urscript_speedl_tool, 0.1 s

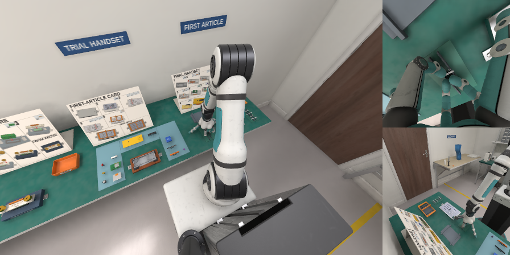R 106 802 532, 4 100 2, 46 0 -89, 12, tips 0 -14 133, 112 -36 129, 8 11 132, -8 11 133, -111 -36 131. Base. Camera 816, 0 82 57, 100 0 0

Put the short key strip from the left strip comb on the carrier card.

speedl(in_tool([-0.001, -0.001, 0.010, 0.04, -0.08, 0.00]), a=5)
rq_move(236)
set_thumb([0.000, 0.000, 0.000])
set_index([0.000, 0.000, 0.000])
set_middle([0.000, 0.000, 0.000])
set_ring([0.000, 0.000, 0.000])
set_little([0.000, 0.000, 0.000])
set_base([0.000, 0.000, 0.00])
